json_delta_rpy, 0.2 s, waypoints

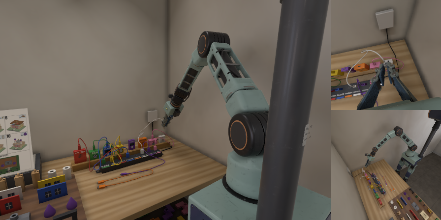R 722 -225 176, 61 -5 -79, -3 -100 4, 10. Camera -192 448 518, 78 -58 -22, -59 -80 0

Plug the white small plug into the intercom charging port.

{"arm": {"position": {"x": 25.5, "y": -10.0, "z": -33.1}, "rotation": {"roll": 1.5, "pitch": -6.2, "yaw": -1.8}, "grip": 0.00}}
